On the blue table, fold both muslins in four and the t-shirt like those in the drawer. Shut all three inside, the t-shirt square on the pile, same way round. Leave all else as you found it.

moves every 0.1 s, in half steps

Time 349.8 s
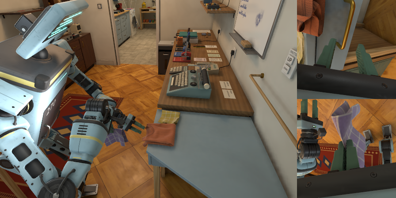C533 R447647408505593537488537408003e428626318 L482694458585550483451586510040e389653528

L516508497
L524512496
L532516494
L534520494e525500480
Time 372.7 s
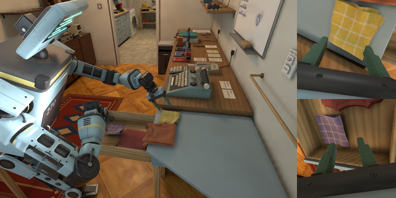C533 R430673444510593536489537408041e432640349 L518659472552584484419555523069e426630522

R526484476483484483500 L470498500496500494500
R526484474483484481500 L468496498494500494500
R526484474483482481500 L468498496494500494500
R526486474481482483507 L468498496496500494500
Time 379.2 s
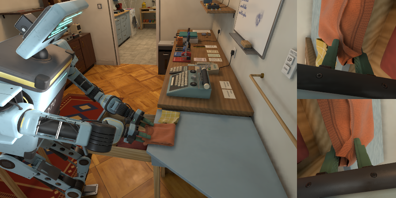C533 R493679422591542496542409492028e451610362 L498679448585542469459591508026e393657517

R496496500500500500490 L496498500500500500491
R496498500 L496496500
R496498502500500500491 L494496502500500500491
R496498502
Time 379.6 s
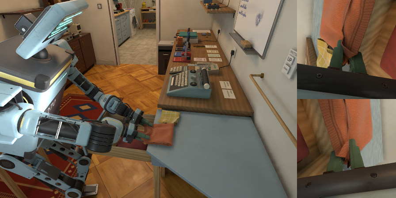C533 R492678422591542496541409492012e451610362 L497678448586541469459591508011e393657517

R496498502 L496500502
hold
R498500500 L498502502
R498500500500500500494 L498502502500500502494
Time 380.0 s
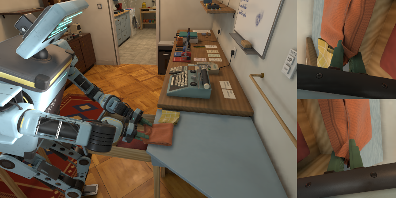C533 R491677422591542496541409492011e451610362 L496677448586541469459591508011e392657518

R500500500500500500494 L500500500500500502494
R500502500500500502495 L500502500502500500495
R500502500500500502495 L500502500502500500495
L500502500500500502495
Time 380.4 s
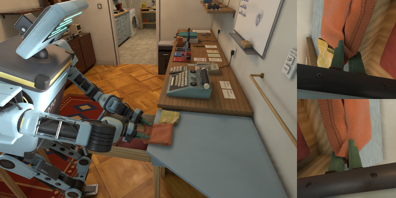C533 R491677422591542496541409492009e451610362 L496677449585541469459591508009e392657518

hold
hold
hold
hold
R492502500 L492502501
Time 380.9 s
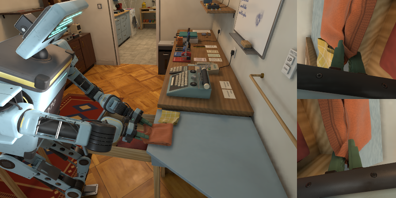C533 R491677422591542496541409492009e451610362 L496677448585542469459591508009e392657518

R484502501 L484502503
R478502503 L478502505
R472502506e499504512 L472502504
R465502508e497506514 L468502506
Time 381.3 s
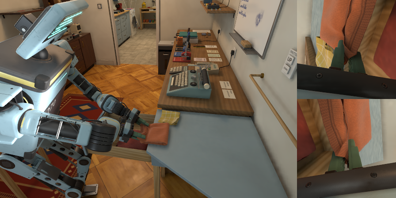C533 R486678423591542497542409492009e451611363 L490678449585542469458590508009e389658519

R465502508e495510512 L465500508
R465502508e495510512 L467500508
R466502506e495512512 L465502508
R465504508e495514514 L465504508
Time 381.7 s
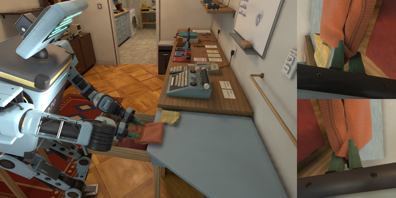C533 R478678425591542497542410492009e450613365 L483678451585542469458590508009e382658522

R465506510e493516516 L467506510
R467506510e493516518 L467506510
R467508510 L467508510
R467512512 L469512512
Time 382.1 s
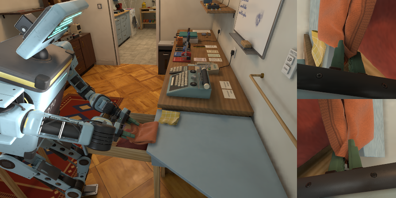C533 R470680427591542497542409492009e448616369 L475680454585542469458590508009e375658525

R469512514502502500500 L469512514
R471516514502502502500 L471516514500498502500
R473518514 L473518514502500504500
R473520514500500504500 L473520514
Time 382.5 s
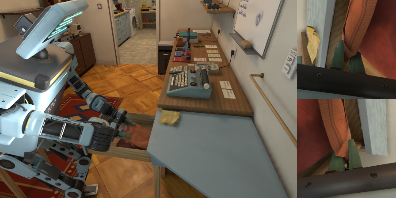C533 R464684431590543496543410491009e445621373 L469683457584544469457590509009e369657528

R473520514 L471520514500500504500
R471520512502500504500e489514517 L471520512
R471520508502500506500 L473520510502500504500
R473520508502500506500 L473520508502500506500
